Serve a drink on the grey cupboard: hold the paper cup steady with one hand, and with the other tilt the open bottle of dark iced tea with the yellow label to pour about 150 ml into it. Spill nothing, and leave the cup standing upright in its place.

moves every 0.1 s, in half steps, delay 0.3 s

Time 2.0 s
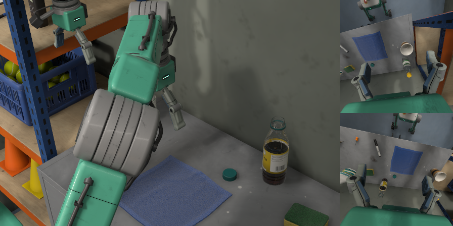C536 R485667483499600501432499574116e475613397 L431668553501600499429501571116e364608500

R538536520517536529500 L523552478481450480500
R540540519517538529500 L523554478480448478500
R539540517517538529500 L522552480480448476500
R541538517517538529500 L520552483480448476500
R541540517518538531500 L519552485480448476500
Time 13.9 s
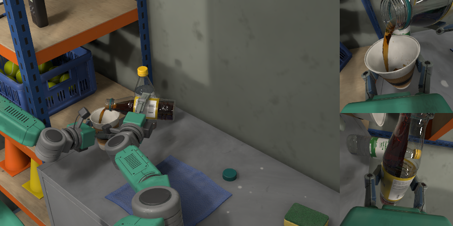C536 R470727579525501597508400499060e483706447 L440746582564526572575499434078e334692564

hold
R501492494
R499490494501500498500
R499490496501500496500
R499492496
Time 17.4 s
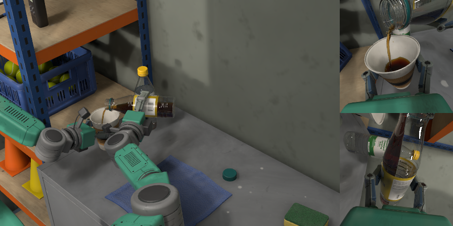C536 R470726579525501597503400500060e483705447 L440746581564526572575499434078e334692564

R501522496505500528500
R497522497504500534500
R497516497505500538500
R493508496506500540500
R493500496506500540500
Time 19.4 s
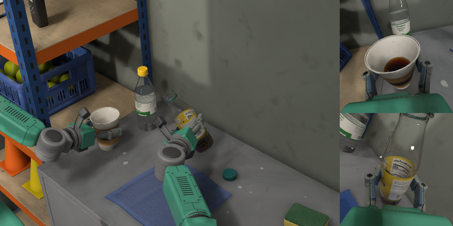C536 R502732563526512596585450483059e504721426 L440746581564526572575499434078e334692564

R586500454505504521500
R586500454506504523500
R586502456506506525500
R586502456508506525500
R584506457508504525500
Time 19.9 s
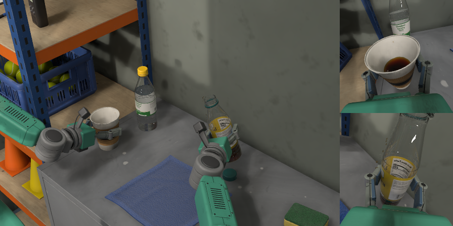C536 R527733552527513595593471478059e512721414 L440746581564526572575499434078e333692564

R584512457508504523500
R579516460505504519500
R562524466503502512500
R541524476
R519520485
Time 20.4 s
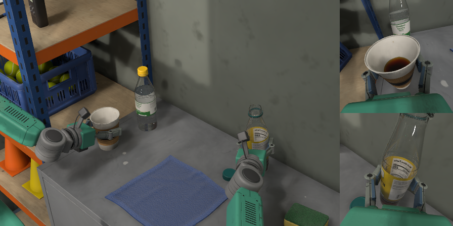C536 R547735542527513595596492474059e517720407 L440746581564526572575499434078e333692564

R505508495500502500500
hold
hold
R499496496
hold
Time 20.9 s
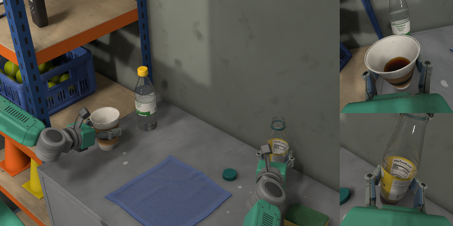C536 R560741537528514595596500472059e517721405 L440746581564526572575499434078e333692564

hold
hold
hold
hold
hold
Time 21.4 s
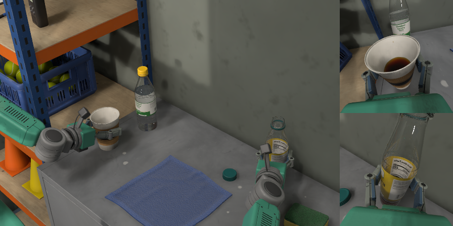C536 R560741537528514595596500472059e517721405 L440746581564526572575499434078e333692564

hold
hold
R499498496500500500534 L500496498500500500529
hold
hold
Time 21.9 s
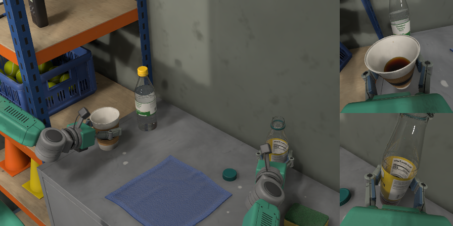C536 R560741537528514595596500472059e517721405 L440746581564526572575499434078e333692564

L499496496
hold
hold
hold
hold
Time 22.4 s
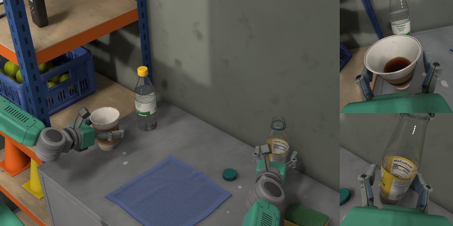C536 R560741537528514595596500472084e517721405 L440746582564526572575499434107e333692564

R499496494
hold
L499496496
hold
R498496492 L497494495
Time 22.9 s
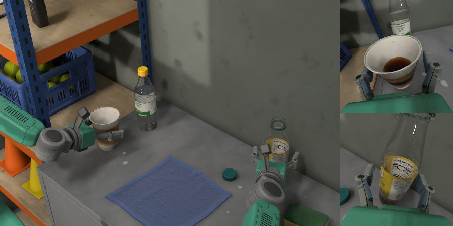C536 R560741537528514595596500472094e517721405 L440746581564526572575499434107e333692564

R494492483 L490488486
R490486467 L479482474
R483480447 L465472459
R481474431 L455464449
R477470423 L451460442
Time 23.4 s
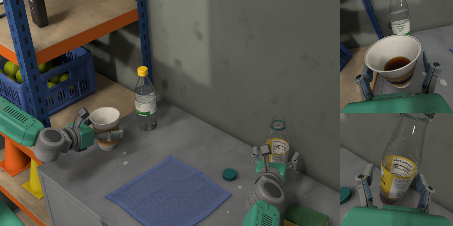C536 R559741536528514595596500472094e518721403 L439745580564527572575499434108e332692564

R477470423 L451460442
R478476427 L452464446
R483478438 L460468452
R487482456 L471478466
R491488473 L483488480
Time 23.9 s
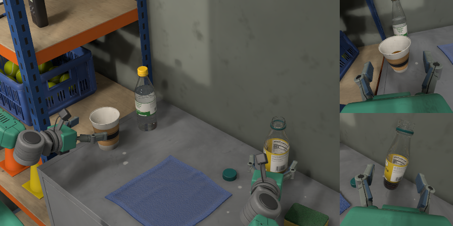C536 R554735519528514595596500471094e523721384 L428737568564527572575499434107e323690563

L494494491
hold
hold
hold
hold
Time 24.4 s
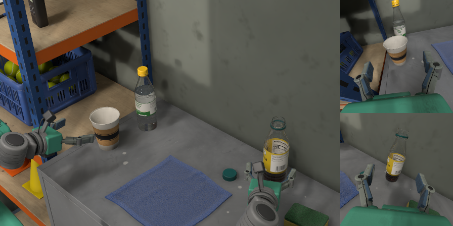C536 R551732509528514595596500472094e525720374 L422733560564527572575499434107e319689562

hold
hold
hold
hold
hold
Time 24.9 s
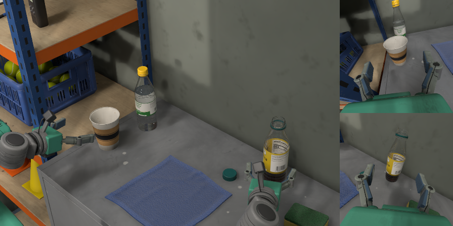C536 R552732509528514595596500472094e525720374 L422733561564526572575499434108e319689562

hold
hold
hold
hold
hold
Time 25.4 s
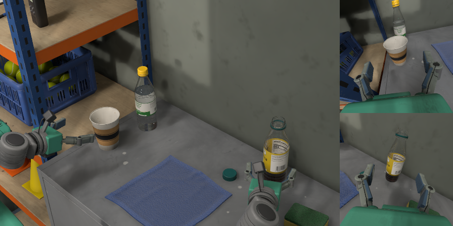C536 R552732509528514595596500472094e525720374 L422733561564526572575499434108e319689562

R500498498
hold
hold
hold
hold
